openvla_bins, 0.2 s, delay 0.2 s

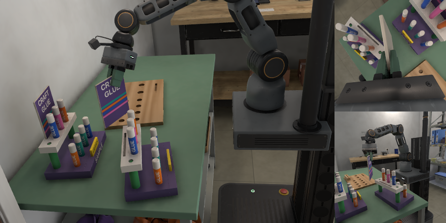R -166 -90 1026, -23 97 3, -83 -21 52, 5. Base. Camera 678, -10 -86 -49

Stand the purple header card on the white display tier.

135 142 102 123 90 106 17 128 128 128
